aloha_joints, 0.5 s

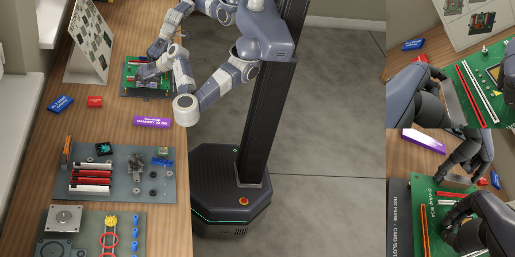R joints 52 75 -88 122 67 -64 16, 393 -71 65, 2 -1 -100, 59 81 0, 2, tips 16 38 124, 23 57 125, 6 53 124, -10 43 56, -22 41 51. L joints 37 76 -90 120 42 -79 89, 440 36 71, 1 -26 -97, -100 0 -1, 60, tips 14 5 125, 15 -96 126, 6 -45 63, -10 -43 56, -22 -42 51. Torso joints 459. Base. Camera 471 1700 1293, -12 -74 -66, -99 6 11
[0.651, 1.328, -1.572, 2.094, 0.730, -1.370, 1.546, 0.63, 0.014, 0.005, 0.125, 0.015, -0.096, 0.126, 0.006, -0.045, 0.063, -0.010, -0.043, 0.056, -0.022, -0.042, 0.051, 0.913, 1.310, -1.542, 2.130, 1.172, -1.109, 0.278, 0.02, 0.016, 0.038, 0.124, 0.023, 0.057, 0.125, 0.006, 0.053, 0.124, -0.010, 0.043, 0.056, -0.022, 0.041, 0.051, 0.459, 0.000, 0.000, 0.000]

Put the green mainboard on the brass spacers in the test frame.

[0.660, 1.306, -1.599, 2.102, 0.684, -1.351, 1.554, 0.47, 0.016, -0.017, 0.127, 0.017, -0.068, 0.126, 0.006, -0.045, 0.063, -0.010, -0.043, 0.056, -0.021, -0.042, 0.050, 0.918, 1.297, -1.559, 2.125, 1.154, -1.094, 0.265, 0.00, 0.016, 0.061, 0.114, 0.020, 0.041, 0.118, 0.006, 0.049, 0.122, -0.011, 0.042, 0.056, -0.021, 0.041, 0.052, 0.459, 0.000, 0.000, 0.000]
